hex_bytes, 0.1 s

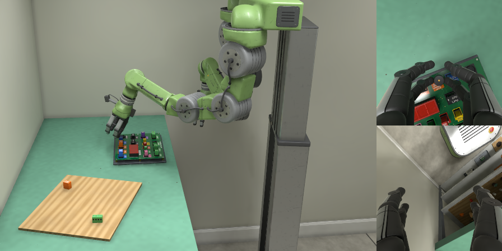R 100 762 2022, 0 100 0, -54 0 -84, 126, tips 18 -74 147, 18 74 147, -18 74 147, -18 -74 147. L -297 720 1742, -39 92 10, 26 1 96, 18, tips 18 17 146, 18 -17 147, -18 -18 146, -18 17 147. Base. Camera 805, 1 37 93, 100 -2 0

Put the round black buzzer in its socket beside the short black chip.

80080080080080080000080080080080080080080080080080080080082D9308597DE80184EDBF800800800800800800800800800800800800800800800
